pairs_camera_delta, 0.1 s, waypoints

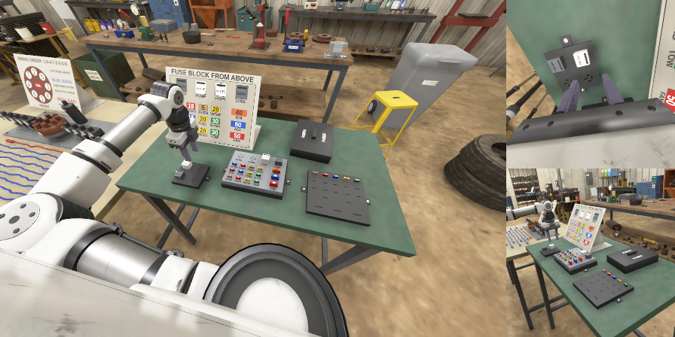R -231 -57 631, 0 63 77, 25 -75 61, 43. Base. Camera 541, 0 -64 -77

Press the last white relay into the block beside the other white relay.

position x=-33 y=+15 z=+18 rotation rx=+0.1 ry=-0.4 rz=-0.2 | base forward=+0 left=+0 turn_left=+0.0
